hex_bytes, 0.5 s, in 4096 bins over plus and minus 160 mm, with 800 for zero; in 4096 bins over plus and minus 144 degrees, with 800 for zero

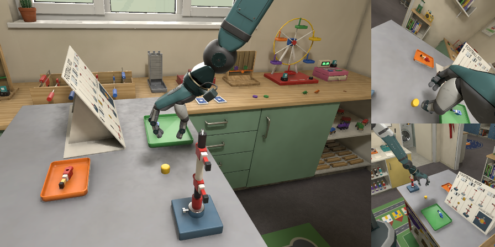R -30 337 575, 1 100 0, -98 1 19, 37, tips 15 21 124, 24 72 125, 7 73 125. Base. Camera 1282, 2 47 88, 100 -4 0

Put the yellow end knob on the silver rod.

75F87BBD97FF8028109DC800800800800800800800800800800800800
